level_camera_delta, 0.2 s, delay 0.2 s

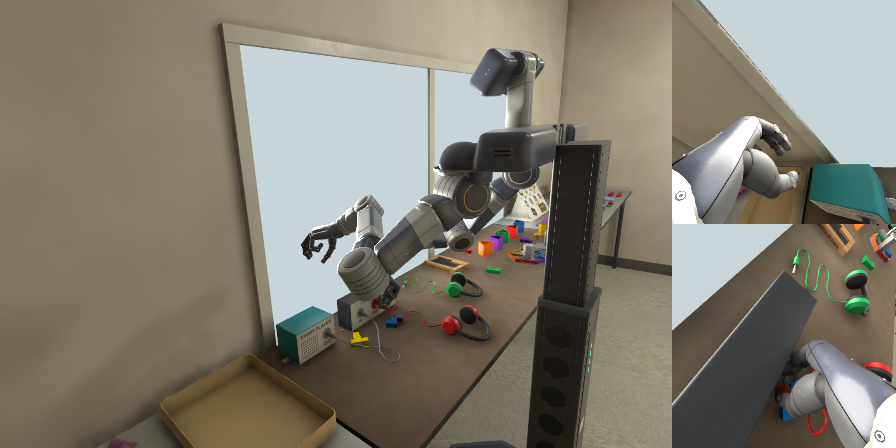R 134 670 1286, -23 94 -25, 68 34 65, 9, tips 11 33 124, 23 56 125, 6 58 125, -10 43 56, -22 42 51. L -87 387 1090, -33 94 8, 91 34 -22, 31, tips 15 -24 124, 24 -70 125, 6 -70 125, -10 -40 66, -21 -39 59. Base. Camera 1489, -2 25 97, 100 7 0

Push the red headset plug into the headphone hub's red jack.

R496497503501500501491t509518494i499491497m500492496r500500500l501500500 L499501501500500500501t500501500i499500500m500500500r500500500l500500500 B500500500
